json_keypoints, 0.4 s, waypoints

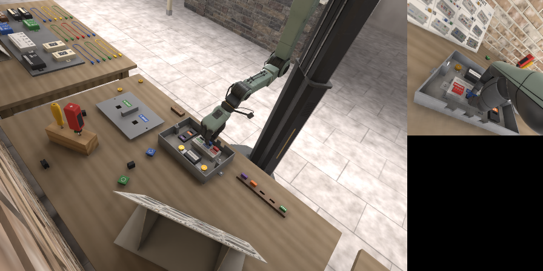R 405 353 64, 6 5 -100, 79 61 8, 1, tips 20 41 149, 22 68 150, 8 54 76, -14 52 67. Base. Camera 581 1076 835, -14 -69 -71, -99 2 17
{"arm": {"points": [397.0, 348.0, 184.0, 396.3, 347.1, 63.6, 412.8, 359.8, 65.2], "thumb": [19.5, 41.0, 148.9], "index": [21.6, 68.3, 150.3], "middle": [7.9, 53.8, 75.8], "ring": [-13.5, 51.6, 67.1]}, "base": [0.0, 0.0, 0.000]}

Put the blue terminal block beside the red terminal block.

{"arm": {"points": [397.0, 348.1, 178.7, 396.7, 347.6, 58.3, 412.5, 359.8, 59.9], "thumb": [21.4, 57.3, 144.0], "index": [24.7, 54.0, 145.2], "middle": [7.9, 53.7, 75.6], "ring": [-13.5, 51.6, 67.0]}, "base": [-0.2, 0.0, 0.000]}
